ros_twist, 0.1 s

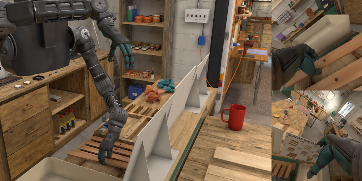R 592 9 590, 0 0 -100, 100 0 0, 96, tips 15 -12 123, 21 106 124, 4 106 125, -13 107 122. L 488 14 83, 1 -4 -100, -30 95 -4, 32, tips 15 -24 124, 24 -71 126, 6 -71 125, -11 -43 56. Base. Camera 1317 -745 866, -61 71 -35, 76 65 2

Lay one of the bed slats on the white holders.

right_twist: {linear: {x: 0.000, y: 0.000, z: 0.000}, angular: {x: 0.00, y: 0.00, z: 0.00}}
right_gripper: {position: 0.096}
right_thumb: {thumb_x: 0.000, thumb_y: 0.000, thumb_z: 0.000}
right_index: {index_x: 0.000, index_y: 0.000, index_z: 0.000}
right_middle: {middle_x: 0.000, middle_y: 0.000, middle_z: 0.000}
right_ring: {ring_x: 0.000, ring_y: 0.000, ring_z: 0.000}
left_twist: {linear: {x: -0.022, y: 0.079, z: 0.063}, angular: {x: 0.11, y: 0.03, z: 0.00}}
left_gripper: {position: 0.017}
left_thumb: {thumb_x: 0.000, thumb_y: 0.000, thumb_z: 0.000}
left_index: {index_x: 0.000, index_y: 0.000, index_z: 0.000}
left_middle: {middle_x: 0.000, middle_y: 0.000, middle_z: 0.000}
left_ring: {ring_x: 0.000, ring_y: 0.000, ring_z: 0.000}
cmd_vel: {linear: {x: 0.000, y: 0.000}, angular: {z: 0.00}}
